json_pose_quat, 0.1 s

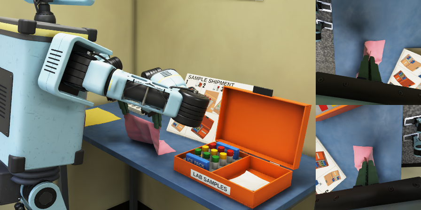R 390 -160 140, 25 14 -96, -97 0 -25, 3. L 392 57 142, 25 -13 -96, 97 1 25, 3. Base. Camera -535 -1215 636, 63 72 -28, 76 -65 2
{"right": {"position": [0.390, -0.160, 0.140], "rotation": [0.136, -0.707, 0.693, -0.041], "gripper": 0.003}, "left": {"position": [0.392, 0.057, 0.142], "rotation": [0.134, 0.703, 0.697, 0.043], "gripper": 0.003}, "base": [0.000, 0.000, 0.000]}

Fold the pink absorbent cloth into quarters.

{"right": {"position": [0.370, -0.161, 0.123], "rotation": [0.141, -0.707, 0.692, -0.047]}, "left": {"position": [0.371, 0.057, 0.124], "rotation": [0.137, 0.703, 0.696, 0.050], "gripper": 0.004}}
